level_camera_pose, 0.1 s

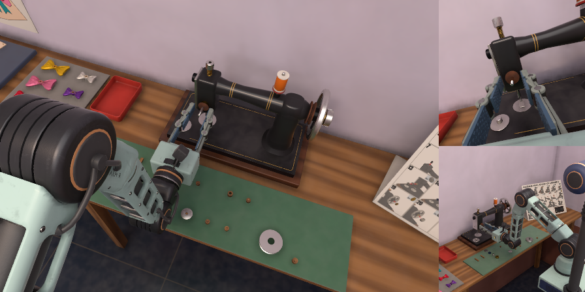R -14 609 487, 32 1 95, 95 1 -32, 38. Base. Camera 750, 5 84 54, 100 -6 0
R497652372532501595595501468038 B500500500

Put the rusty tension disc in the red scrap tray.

R497652373
